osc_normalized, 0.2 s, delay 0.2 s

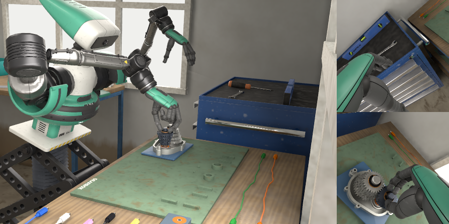R 511 -90 95, 0 0 -100, 97 26 0, 18, tips 14 31 124, 24 65 125, 7 63 125, -10 40 63, -21 39 57. L 377 330 266, 0 0 -100, -100 0 0, 96, tips 15 12 123, 21 -106 124, 4 -106 125, -13 -107 122, -28 -104 102. Base. Camera 963 -1169 422, -37 90 -23, 92 39 5

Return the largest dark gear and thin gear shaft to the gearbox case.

[-0.016, -0.011, 0.161, 0.000, 0.000, 0.000, 0.55, 0.002, -0.025, 0.001, 0.000, 0.021, 0.000, 0.000, 0.012, 0.000, 0.000, 0.000, 0.000, 0.000, 0.000, 0.000, 0.000, 0.000, 0.000, 0.000, 0.000, 0.000, -1.00, 0.000, 0.000, 0.000, 0.000, 0.000, 0.000, 0.000, 0.000, 0.000, 0.000, 0.000, 0.000, 0.000, 0.000, 0.000, 0.000, 0.000, 0.000]
